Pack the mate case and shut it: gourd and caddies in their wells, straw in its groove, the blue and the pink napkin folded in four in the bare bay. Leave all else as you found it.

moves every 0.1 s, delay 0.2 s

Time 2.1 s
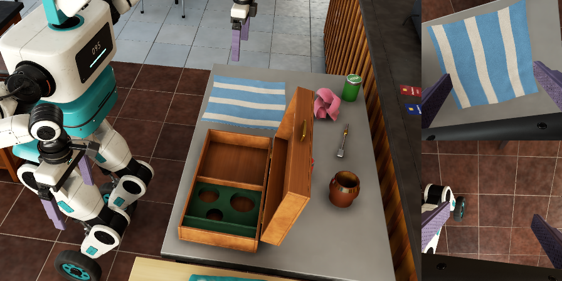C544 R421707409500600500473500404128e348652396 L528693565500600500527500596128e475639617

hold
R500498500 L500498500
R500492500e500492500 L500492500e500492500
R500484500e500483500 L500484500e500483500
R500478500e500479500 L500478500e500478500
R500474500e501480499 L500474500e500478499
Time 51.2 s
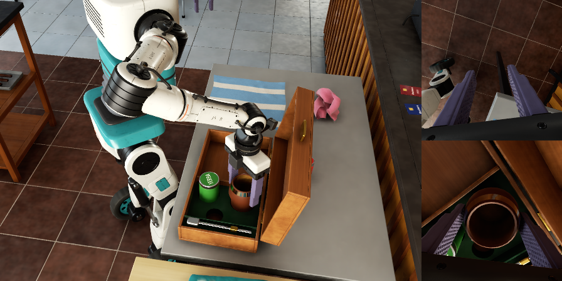C544 R526727434500600500557500418083e466621412 L495701653500600500595500531050e423618665

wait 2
R500499500500500500509
R500499500500500500511
hold
R500499500
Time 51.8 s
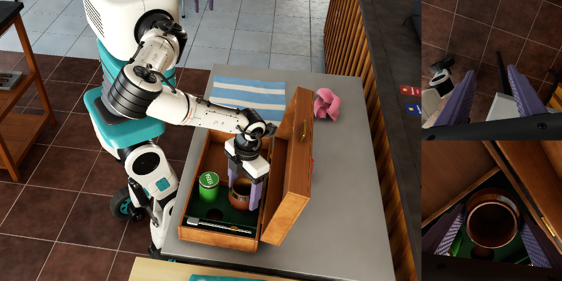C544 R526730434500600500557500418083e467622411 L495701653500600500595500531050e423618665

R500499500
R500495500
R500481500
R499466499500499500500e482492505
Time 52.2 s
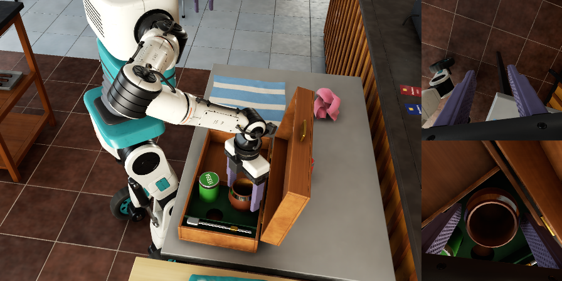C544 R526730434500600500557500418094e467622411 L495701653500600500595500531050e423618665

R497460491500496500497e476491507
R495462481500492500500e473493508
R492472468501487500500
R490483458501483499500
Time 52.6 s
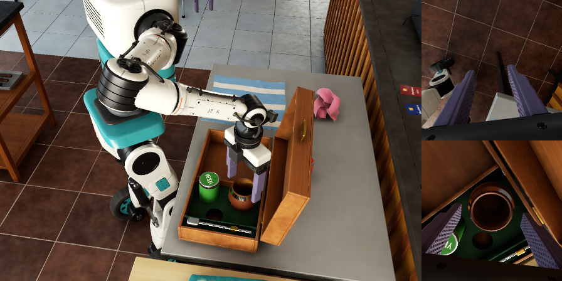C544 R526717433500600500559500419094e460619413 L495702653500600500595500531050e423618665

R489488454501482499500
R491489455501481499489
R495490456500481500500
R499492458500481500500
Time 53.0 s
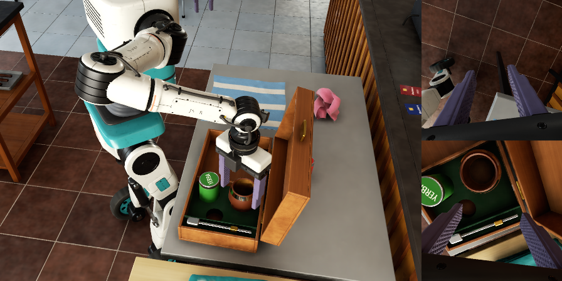C544 R522708416501600502576500435091e450618416 L495701653500600500595500531050e423618665

R505494460501481499500
R510496462502481499500
R515497464501481499500
R519499466501481499500
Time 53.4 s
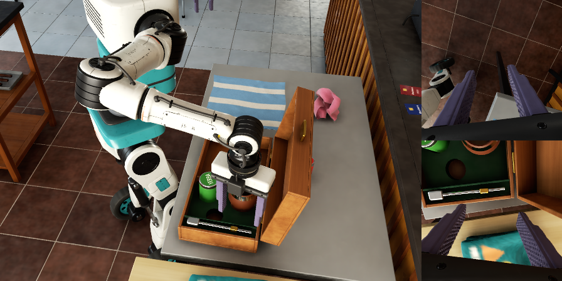C544 R522704398501600504591500459080e450621415 L495701653500600500595500531050e423618665

R523500470502481500500
R527500474502481500500
R534500479501481499500
R540500485501482499500
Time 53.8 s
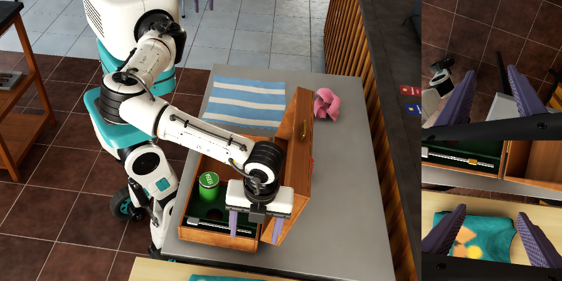C544 R530703383500600509599501487080e463627411 L495701653500600500595500531050e423618665

R547500493501482500500
R552500501501481500500
R552501513501481500500
R548502523501482501500
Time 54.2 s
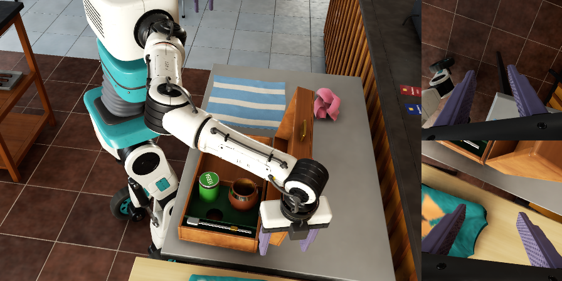C544 R547703377498599513599500515080e486632410 L495701653500600500595500531050e423618665

R539502528501482501500
R531503531501482501500
R525503536501481501500
R522502541502481501500
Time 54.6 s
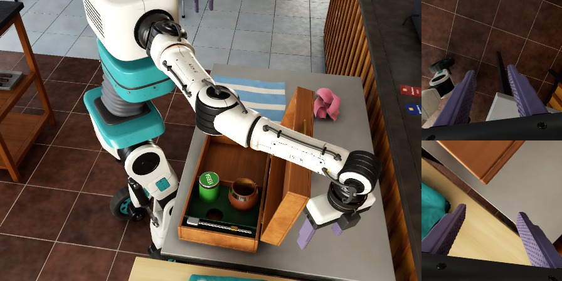C544 R567704386493599515591500542080e508637416 L495702653500600500595500531050e423618665

R519502544502482501500
R517504545502482501500
R514505546502481502500
R511505548502481502500
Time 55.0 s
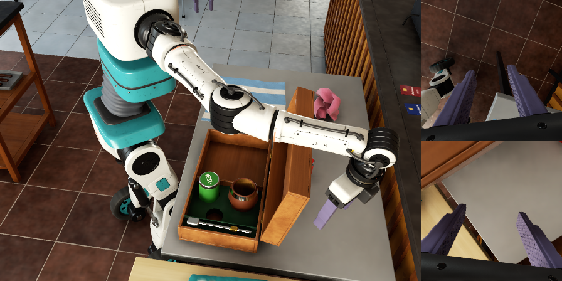C544 R577705403487598514575501566080e515639420 L495701653500600500595500531050e423618665

R508506550502483502500
R505507552502484503500
R501508554502485503500
R498509554502485503500
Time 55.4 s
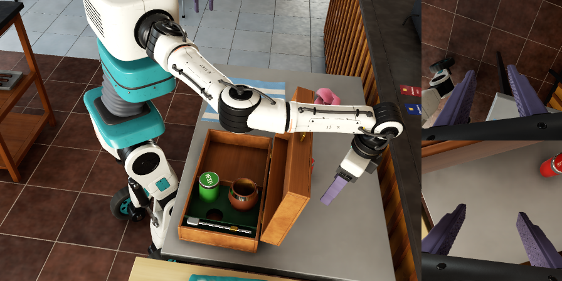C544 R581707424480597511554501584080e519641423 L495701653500600500595500531050e423618665

R497510553502485503500
R497510552502485503500
R497509548502487503500e516505514
R497507541502489503500
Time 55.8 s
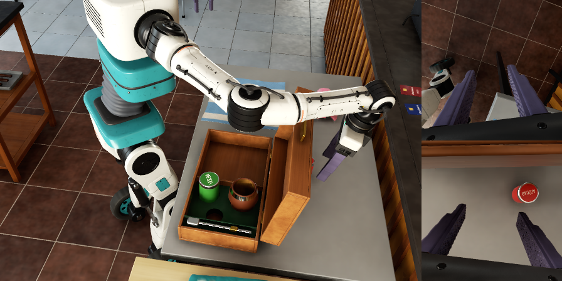C544 R581711448474596508533501595080e525644427 L495701653500600500595500531050e423618665

R498503524501493502500
hold
R500500500
hold
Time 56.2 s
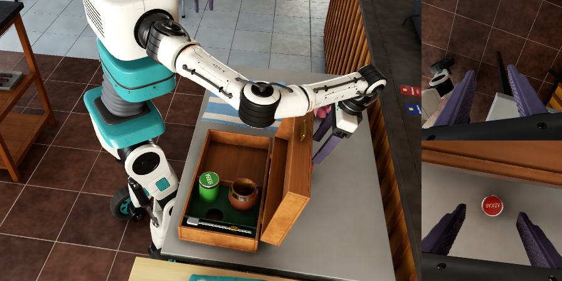C544 R579714465469595504516501599080e531647433 L495702653500600500595500531050e423618665

R500502500501500500493
R498511500
R495521500500500500488
R494526500
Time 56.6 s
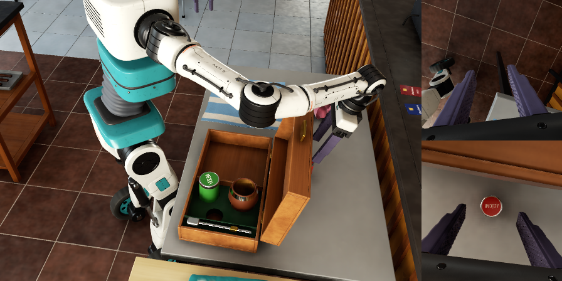C544 R579714465469595505516500599080e531647433 L495701653500600500595500531050e423618665

R494527501500500500484
R494526501
R494524501500500499483
R497515500
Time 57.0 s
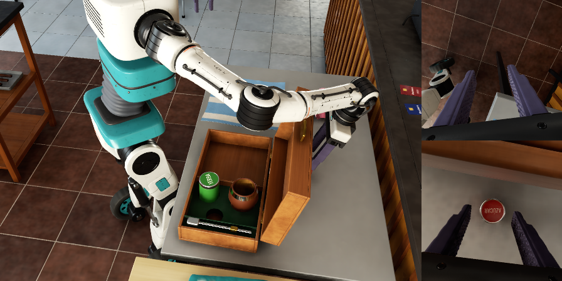C544 R577725465468595505516500599064e530649432 L495701653500600500595500531050e423618665

R499505500500500500483
R500500500
hold
hold
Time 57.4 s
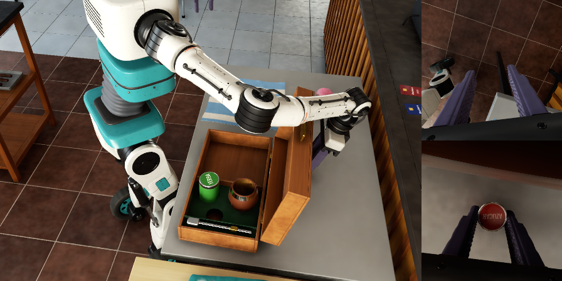C544 R575731465469595505516500599041e529650432 L495701653500600500595500531050e423618665

R502485505500501500500
R505470512500502500500
R510467525500504500500
R514472538500506500500
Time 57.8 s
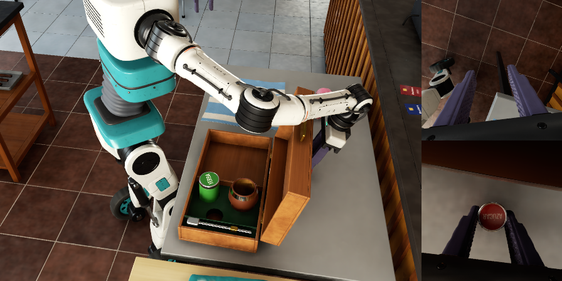C544 R576727466469595505517500598040e530649432 L495701653500600500595500531050e423618665

R514474545500507500500e521500523
R511474546500507500500e518497522
R503473546500508500500e515496519
R494474545500509500500
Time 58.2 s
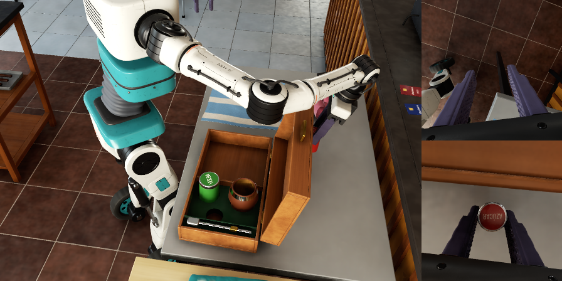C544 R581715483470595508526500597040e536649438 L495702653500600500595500531050e423618665

R481478540501510500500
R469481534501511500500
R458486522501512501500
R451490511501511501500
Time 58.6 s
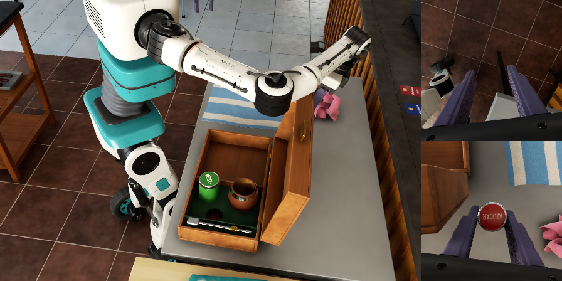C544 R576704502472595512539500592040e540648444 L495702653500600500595500531050e423618665

R448494500501510501500
R448497490500510501500
R451499481500510502500
R454500474501509502500
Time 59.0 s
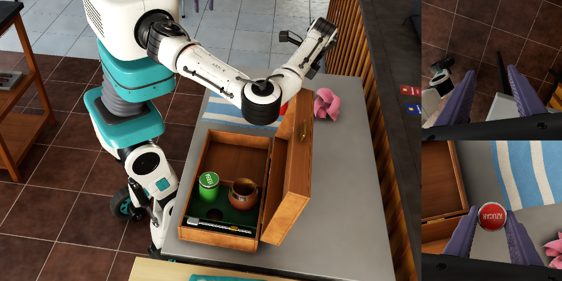C544 R555700505475595517554499584040e532645433 L495701653500600500595500531050e423618665

R458500468501509501500
R463499462500509501500e442480471
R468499457500509501500
R474499455500509501500
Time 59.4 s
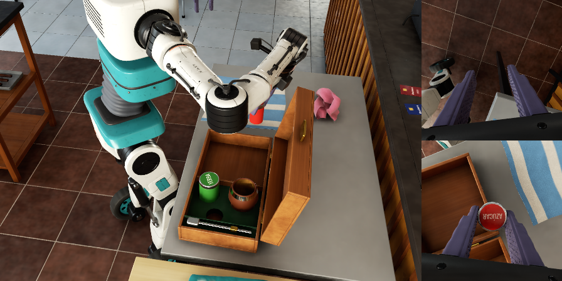C544 R536700493477595521566499575040e512638418 L495701653500600500595500531050e423618665

R479499452499509501500
R482499450499508501500
R485500449500508500500
R486500449500508500500
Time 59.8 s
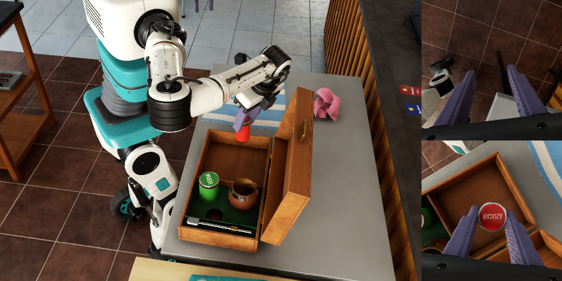C544 R526700472480595524576500565040e484630410 L495701653500600500595500531050e423618665

R486501449499508501500e459496506
R485503450499508501500e464500507
R483505450499507500500
R482506454499506500500
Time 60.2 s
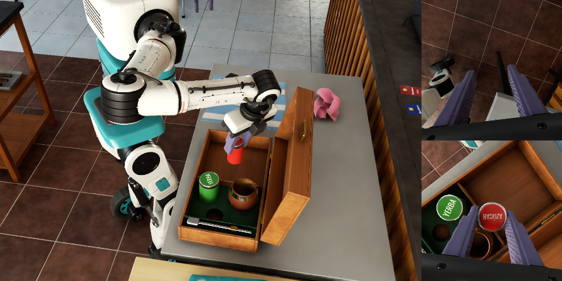C544 R520700450482595527583500556040e462626411 L495702653500600500595500531050e423618665

R486505469499504500500
R492503485499502500500
R495502492
R496502493499501501500
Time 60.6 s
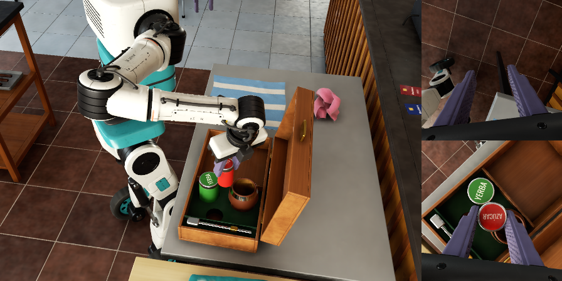C544 R513703434485595528587499549040e450626414 L495701653500600500595500531050e423618665

R496502492
R496502492500501500500
R496502493500502500500
R496502493
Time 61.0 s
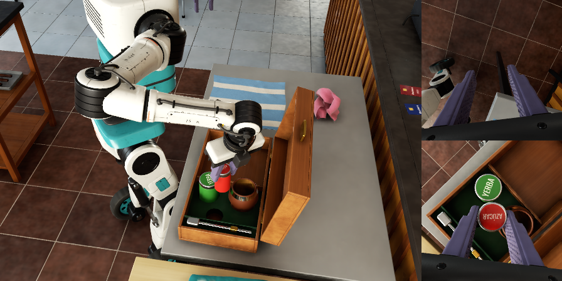C544 R511703430485595527588500548040e448626415 L495701653500600500595500531050e423618665

R495502495501500500500e499487503
R494502496502500500500e510455509
R495502493500501500500e525430516
R496509489498502499500e528445515
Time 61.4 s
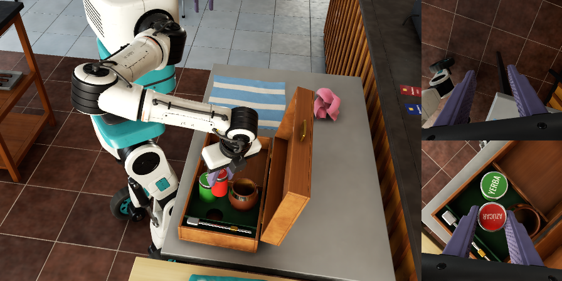C544 R509705428485595529589500547040e447624416 L495701653500600500595500531050e423618665

R495523486499502499500e518483503
R494533488500502500500
R497535494
R499526499499500500500
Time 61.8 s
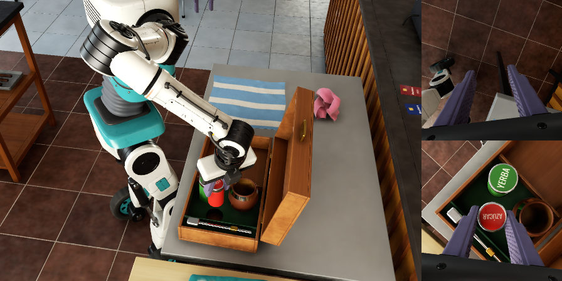C544 R507712423486595529590500544040e456604420 L495702653500600500595500531050e423618665

R500512501
hold
hold
hold
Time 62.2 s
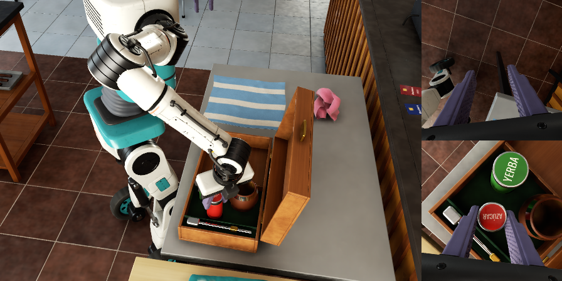C544 R507721422486595528590500544040e459609417 L495701653500600500595500531050e423618665

R500507500
R500515499
R500520499
R501519500
R501511501
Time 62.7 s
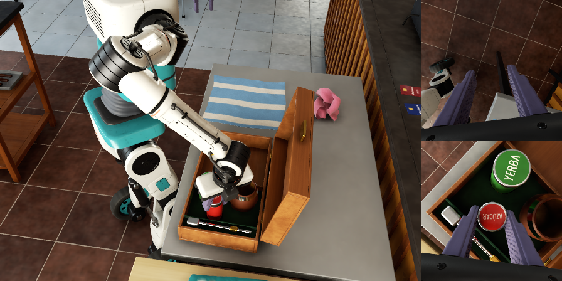C544 R507724422486595528590500544040e461611416 L495701653500600500595500531050e423618665

R500503500
hold
hold
R500500500500500500510 L504511500500498500497
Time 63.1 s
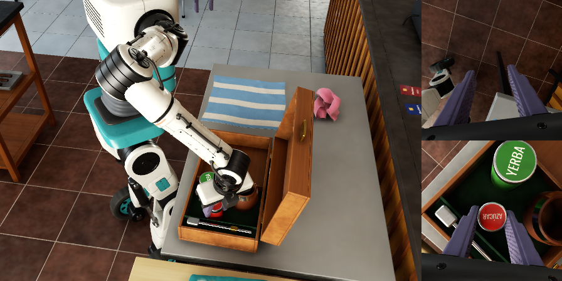C544 R507729422486595528590500544040e463613415 L495701653500600500595500531050e423618665

R500500500500501500513 L508524499500496500494
R500499500500500500500 L511533499500494500500
L512536500500493500494
R500499500 L511534500500494500500
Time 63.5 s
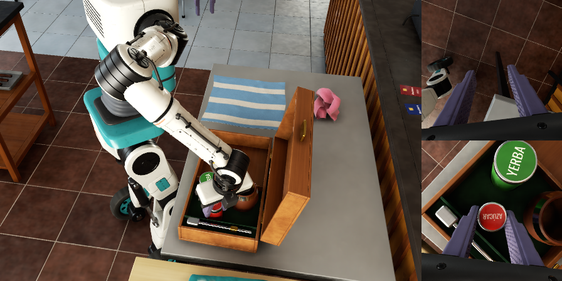C544 R507729422486595528590500543049e463613415 L497707653500600500594500534048e426620666

R500496500 L510528500501495499500
R500486500 L506515499
R500475499
R502468498502502501500 L500500500
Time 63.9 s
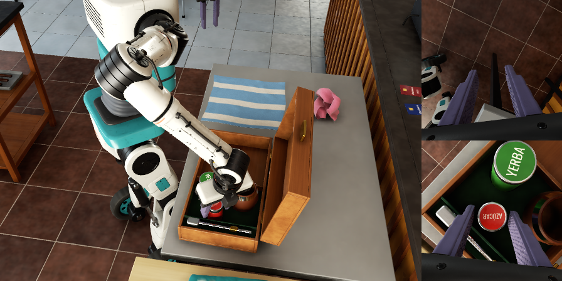C544 R507728422486595528590500544053e462613415 L502721653499600500591501542042e434625665

R505466497504503501497 L500500501
R508471495506506502500e501495502
R509478494507508503500
R507488496505505503500
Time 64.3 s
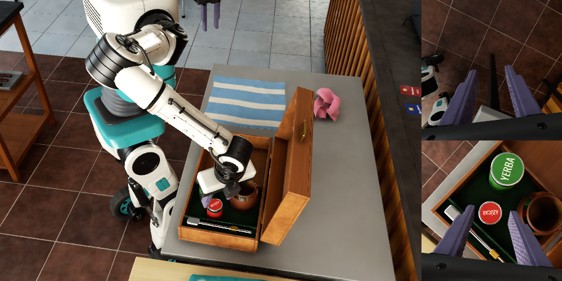C544 R508716421486594531591500542053e458609418 L502722653500600500590500543042e434625665

R503496499502502501500
hold
hold
hold
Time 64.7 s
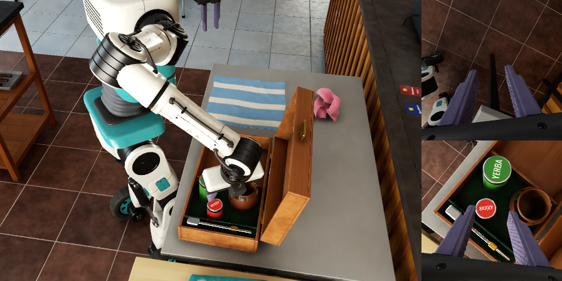C544 R511709420486591538594500535050e460608417 L502722653500600500590500543042e434625665

hold
B499500497
B498500488
B495500475
B492500461
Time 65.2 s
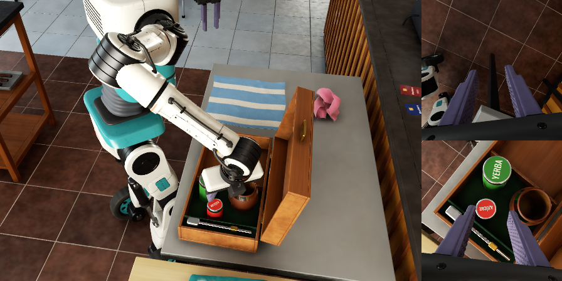C544 R510709419486591538594500534050e460609417 L502722653500600500590500543042e434625665

R499500499 L500499499 B490501450
R498500499 L501499499 B488501440
L501500499 B487501433
B486501428
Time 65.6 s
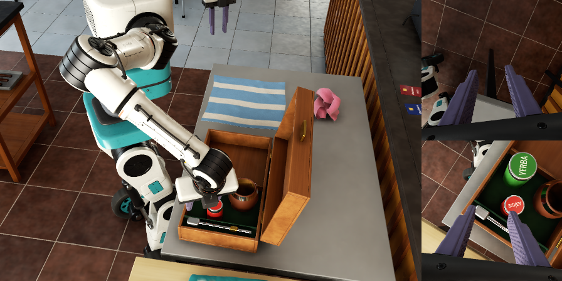C544 R494710410490591539597500524050e444608414 L512722643500600500595500533042e446625663

B485501426
B485501426
B486501429
B487501435
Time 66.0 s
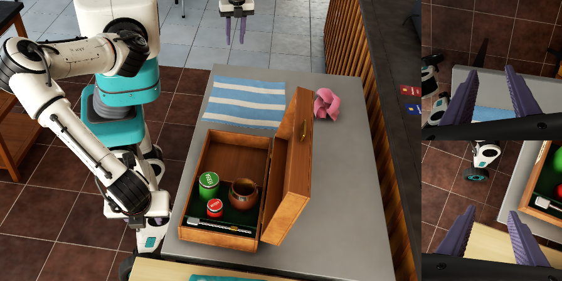C544 R461710398499591541600500502050e412609412 L529722621500600500599500512042e468625655

B489500442
B490500451
B493500463
R501500500 L500500501 B495500476
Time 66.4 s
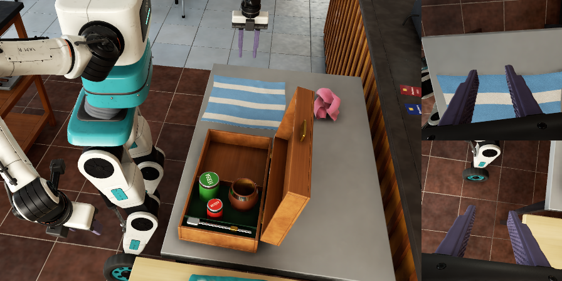C544 R428709393508591540598500482050e383609417 L539722598500600500600500491042e487625643

B498500489
R502500500 L500500502
L500500501
hold
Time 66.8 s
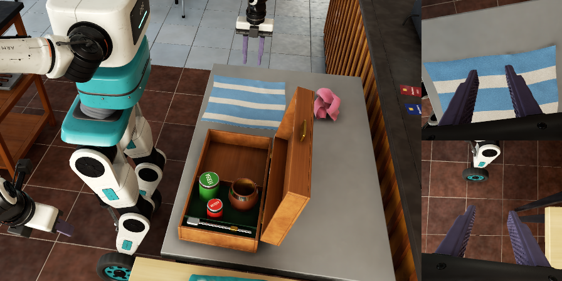C544 R415710393511591539597500474050e372609420 L542722588500600500599500483042e494625638

hold
R516500506 L496507498e500507502
R533500513501499500500 L494514497e500515504
R544500517502498500500 L495511499
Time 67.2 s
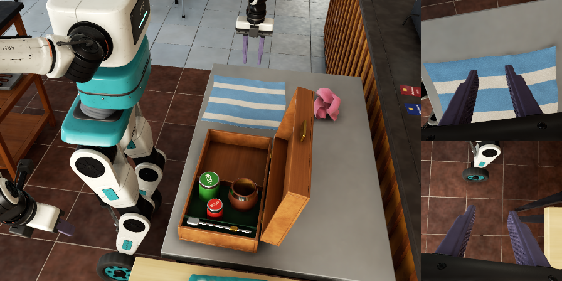C544 R415710393510591539597500474050e372609420 L542722589500600500599500483042e493625638

R548500518502498499497
R550500518 L500500499
R550500519501499499500
R550500519502498499500
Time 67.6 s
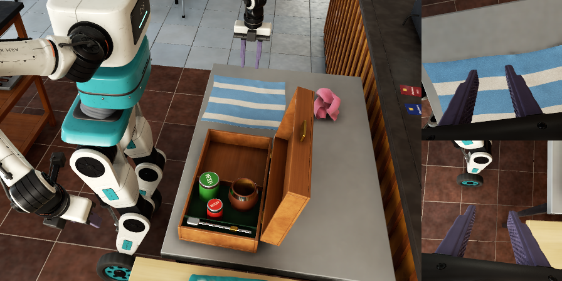C544 R433710400509591541597500477050e378609414 L540726588500600500599500483042e493629639

R549500519502498499500
R549500520502499499500
R549500522502499499500
R548501524501498499500
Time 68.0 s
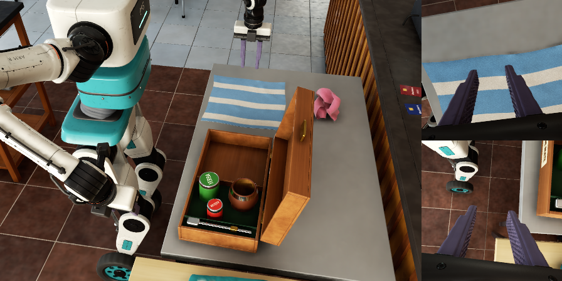C544 R454710409509590543598501479047e388613405 L540726588500600500599500483042e493629639

R546502526501498499497
R545502529502498499500
R544502531
R542502533501500499500
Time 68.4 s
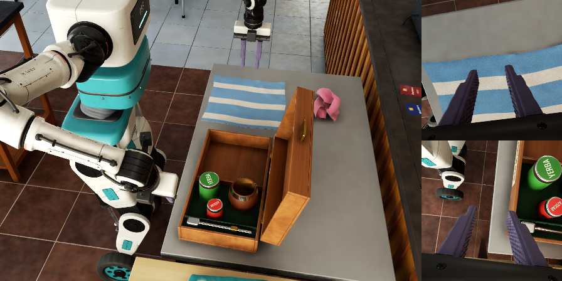C544 R475710419508589546598501482047e401622396 L540726588500600500599500483042e493629639

R539503535
R536504538
R535504540
R532504542
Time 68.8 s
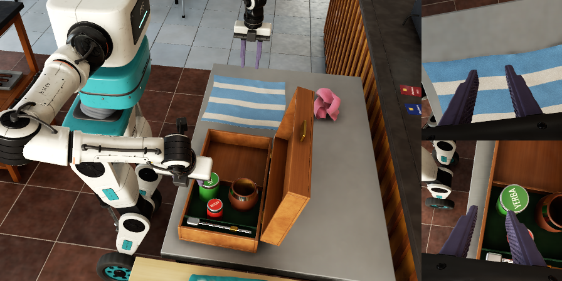C544 R493711434507588547599501483044e416635391 L540726588500600500599500483042e493629639

R530504543
R528505545
R526505546
R523506547
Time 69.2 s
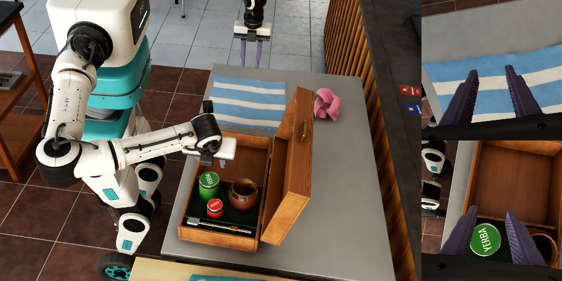C544 R507713453507588547599501483044e433651391 L540726588500600500599500483042e493629639

R522507548
R520508548497500500500
R518508548493500500500
R516508547489500501500
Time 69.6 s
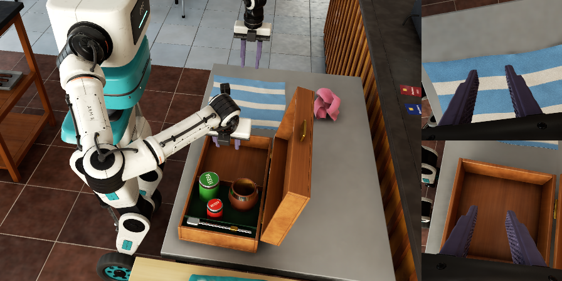C544 R518716474508588547599501483044e451663399 L540726588500600500599500483042e493629639

R514509546486500502500
R512510546485500503500e553500550
R510510547485500502497
R509509547485500502500
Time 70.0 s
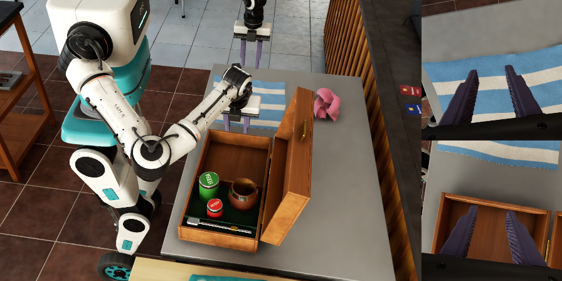C544 R524720494505594533599500484044e474669415 L540726588500600500599500483042e493629639

R508509547485500502497
R507508543487500502500
R505507536489500501500
R502504521494500500500
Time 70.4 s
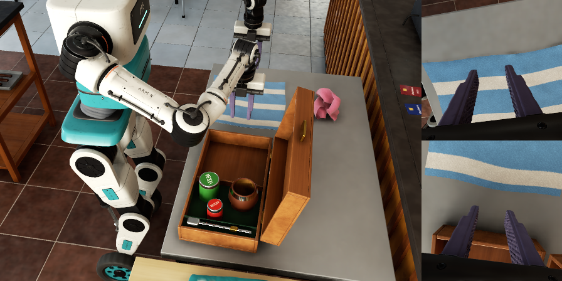C544 R528724515501599510599501483041e492667442 L540726588500600500599500483042e493629639

hold
hold
hold
R500514500500500500500 L500514501
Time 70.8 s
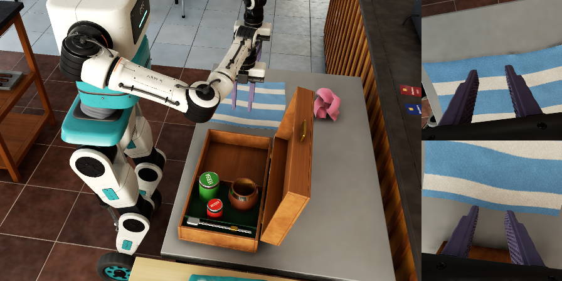C544 R529726525500600500599500483041e497666458 L540726588500600500599500483042e493629639

R501529499 L500529501
R501536499 L500536500
R501534499 L500534500500500500500
R500525499500499500500 L500525500
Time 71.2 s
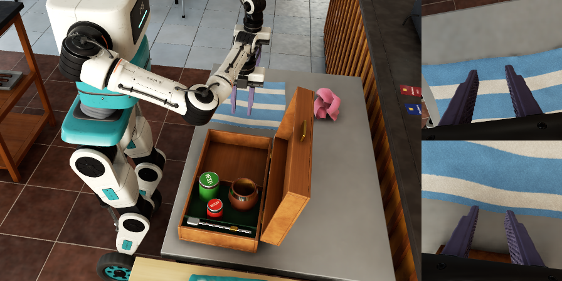C544 R530732525500600500599500483041e496668458 L540732588500600500599500483042e495632638

R500515500500499500490 L500515500500500500489
R500507500 L500506499
R499504500500500500490 L499503500500499500490
hold
